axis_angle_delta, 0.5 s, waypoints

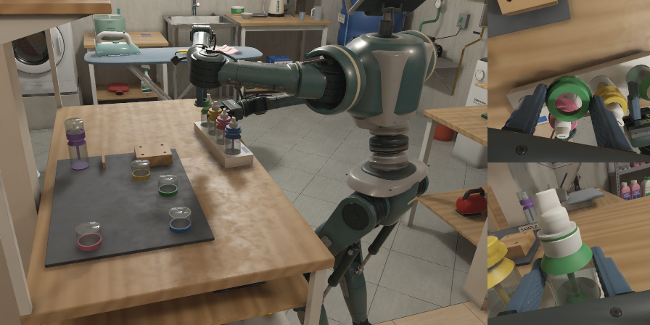R 590 181 80, 39 92 -7, 92 -39 -1, 53. L 484 294 184, 1 0 -100, 63 -78 0, 52. Base. Camera -602 1170 639, 64 -63 -44, -69 -72 3

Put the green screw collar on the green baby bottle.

right position: 0.0 0.0 0.0; gripper: 4.4
left position: 9.8 -11.0 2.2; rotation: -0.01 -0.02 1.00 26.4; gripper: 4.0
base: 0.0 0.0 0.0
